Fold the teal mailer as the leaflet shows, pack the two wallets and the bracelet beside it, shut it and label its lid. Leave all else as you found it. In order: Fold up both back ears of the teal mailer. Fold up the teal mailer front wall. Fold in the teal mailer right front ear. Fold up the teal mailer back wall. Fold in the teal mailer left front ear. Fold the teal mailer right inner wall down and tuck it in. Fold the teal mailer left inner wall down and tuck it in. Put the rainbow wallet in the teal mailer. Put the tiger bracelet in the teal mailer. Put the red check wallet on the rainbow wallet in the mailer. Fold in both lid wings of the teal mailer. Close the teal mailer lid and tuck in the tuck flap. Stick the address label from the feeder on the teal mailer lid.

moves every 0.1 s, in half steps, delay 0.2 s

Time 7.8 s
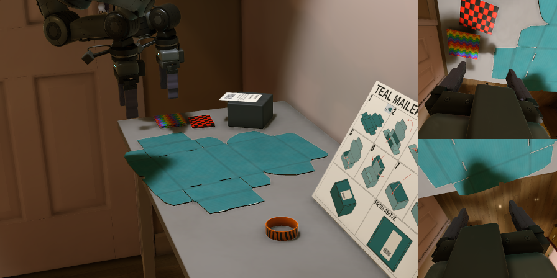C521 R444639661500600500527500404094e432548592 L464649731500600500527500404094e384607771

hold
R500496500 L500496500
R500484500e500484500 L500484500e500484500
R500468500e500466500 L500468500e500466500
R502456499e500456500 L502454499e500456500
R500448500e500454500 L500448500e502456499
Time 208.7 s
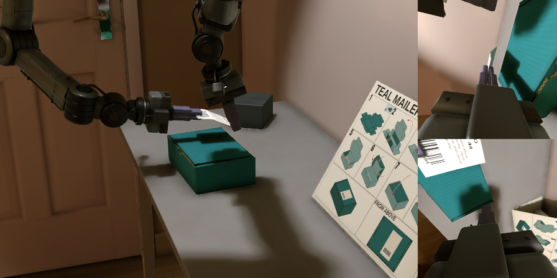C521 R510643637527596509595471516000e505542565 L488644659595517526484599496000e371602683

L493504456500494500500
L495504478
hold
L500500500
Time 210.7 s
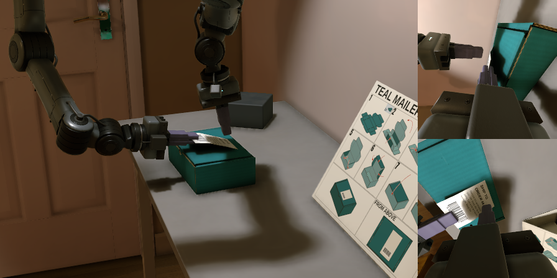C521 R503653652511599504598488516000e503550585 L485654647593517533484599495000e385601672

R497530499496500514500
R500526500497500509500
R500522500
R500526500 L500500500500500500516
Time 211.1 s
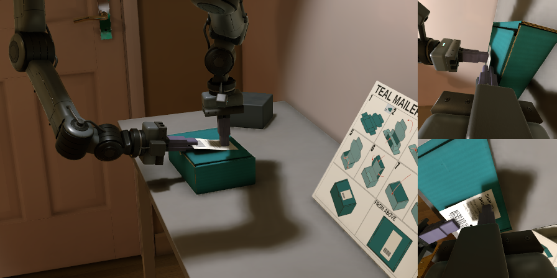C521 R502660653500600500599501516000e500553590 L485656647593517533484599495000e385601671

R500528500
hold
hold
hold
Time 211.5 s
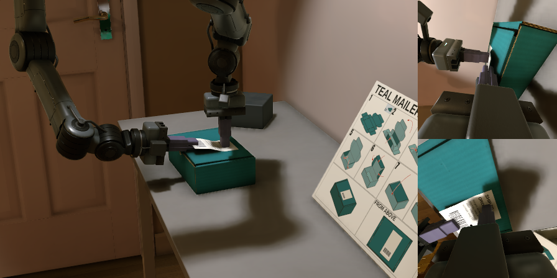C521 R503660653498600499599502517000e500553591 L485656647593517533484599494010e385601671

L496504499499502503500
L496502499
hold
L496500499e491498497
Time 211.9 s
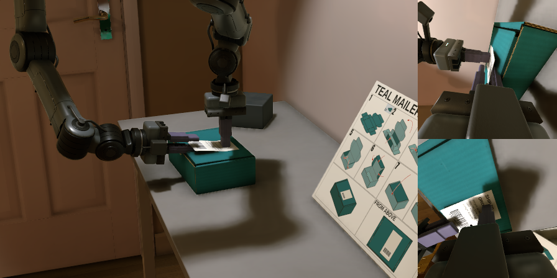C521 R503660653498600499599502517000e500553591 L486656647593517533484599494016e385601672

L496496499e487498498
L491492497e485500500
L478492496e479500500
L459492490e462496493
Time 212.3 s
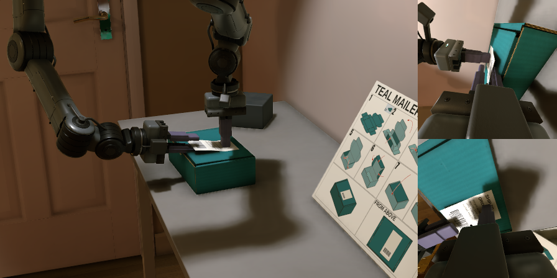C521 R503660653498600499599502517000e500553591 L486655646593517532484598494016e383601672

L440488483e446492490
L436486482e446490490
L462492491e468494493
L489496497
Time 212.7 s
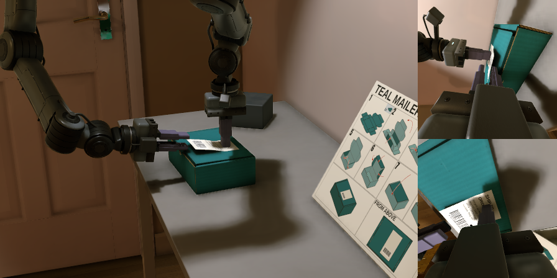C521 R503660653498600499599502517000e500553591 L476652643593518532483598494016e373599670

hold
L496500501
hold
hold
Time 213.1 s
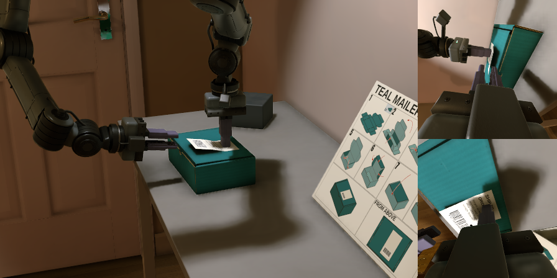C521 R503660653498600499599502517000e500553591 L473652642593518532483598494016e371599670

hold
L494502502
hold
L496500501
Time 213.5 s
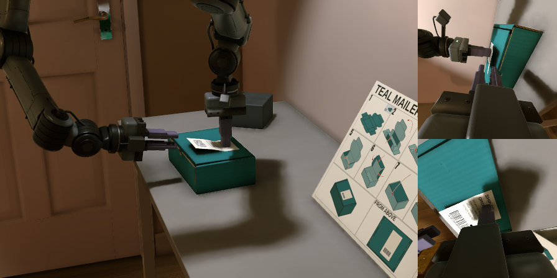C521 R503660653498600499599502517000e500553591 L473652642593518532483598494016e371599670

hold
L496500501500500500540
R495514497501500497500 L488494516500500500540
R493494498502500493500 L475484535500500500540
R470488491502500493500 L464478551500500500540
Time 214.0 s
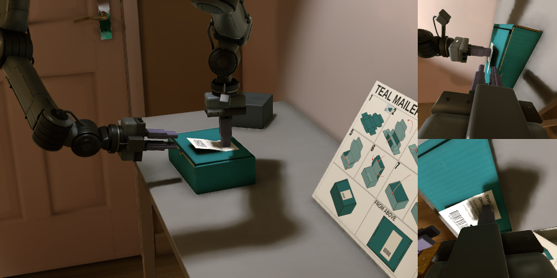C521 R503660653499600499599501517000e500553590 L473651643593518532484598494016e370599671

R443492480 L458472559500500500540e441492558
R450510482501500502500 L460470561502500499528e438488555
R476526491498500507500 L462472558
R496524499498500507500 L469476549
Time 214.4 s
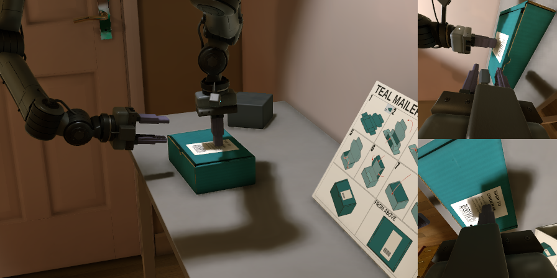C521 R495659650502600500599498517000e501554586 L465646654593518532483598494053e358599684

L476484537
R499510498501500497500 L484492522
R497494499502500493500
R474490491502500493500
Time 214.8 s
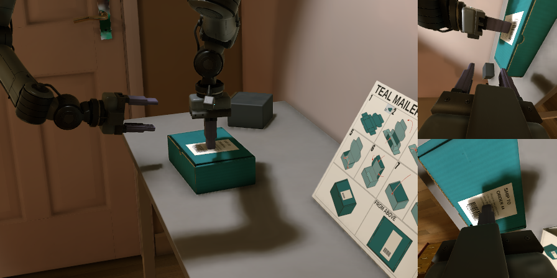C521 R494660650498600499599502517000e501554586 L459641663593517532483598495060e352597693

R446492481e501500483
R448510481499500503500
R477526493498500507500
R498524501
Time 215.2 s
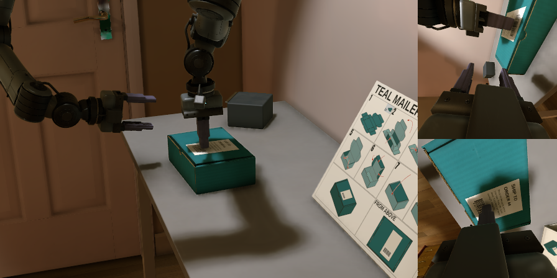C521 R486659647502600500599498517000e500555584 L458641664593517532484598495060e352596693

hold
hold
hold
R498522501
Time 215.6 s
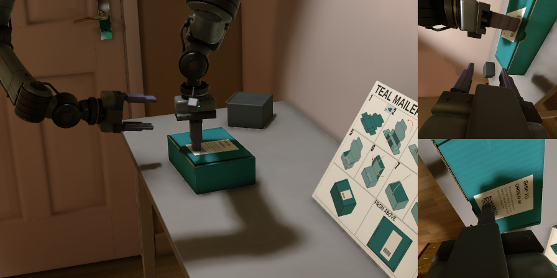C521 R485660646499600499599502517000e500555584 L459641664593517532484599495060e352596693

hold
hold
L499500503
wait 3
R501496497503500491500
R503472491507500481540
R513448475508500479540
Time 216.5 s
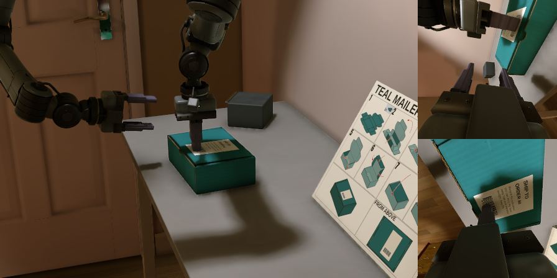C521 R485659646501600500599499517000e500555583 L459641664593517532484599495060e352597693

R524438457508500479540
R530444442507500481540e516458430
R531454432505500484540e510458424
R533460431504500486529e503462422 L500500500
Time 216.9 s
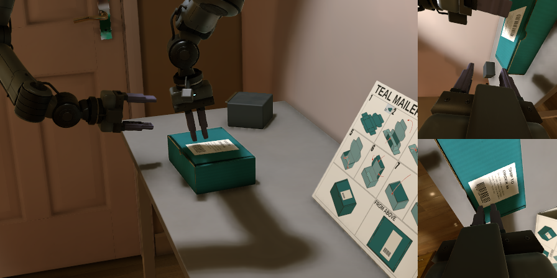C521 R489648638517598506597483516030e504548571 L459641664593517532484598495060e352597693

R530464436505500488500
R524472449503500491500
R516480464502500493500
R509490482
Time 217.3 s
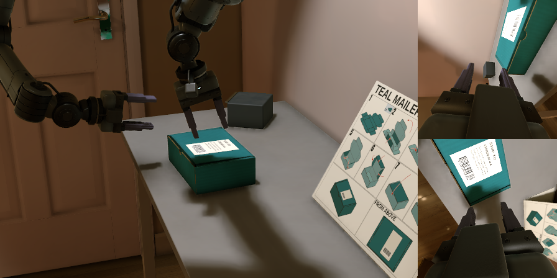C521 R496639624526596509595473515059e503541554 L459641664593517532484598495060e352597693

hold
hold
hold
R500500500
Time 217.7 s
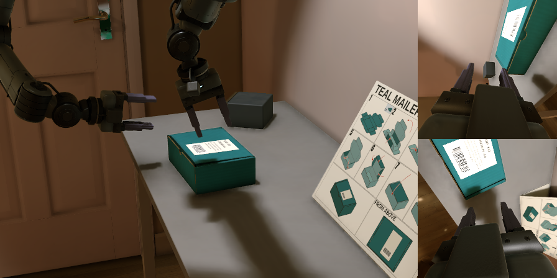C521 R497638622527596510595472515059e503540551 L459641664593517532484599495060e352597693

hold
hold
hold
hold
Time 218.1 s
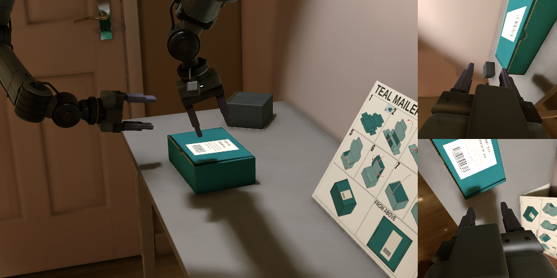C521 R497638622527596509595472515059e503540551 L459641664593517532484598495060e352597693

hold
hold
hold
hold
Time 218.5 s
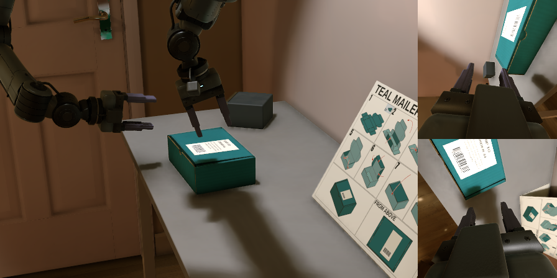C521 R497638622527596509595472515059e503540551 L459641664593517532484598495060e352597693

done
